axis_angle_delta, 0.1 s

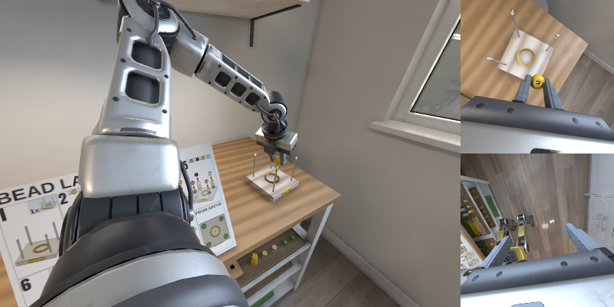R 305 -352 446, 0 0 -100, 0 -100 0, 110. L 448 425 170, 38 14 -91, 36 -93 1, 26. Base. Head 62 30. Camera 83 80 465, 41 77 -50, 88 -47 0

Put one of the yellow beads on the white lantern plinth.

right position: 0.0 0.0 0.0
left position: 0.0 0.0 -0.4; gripper: 1.2
head: -0.1 0.0
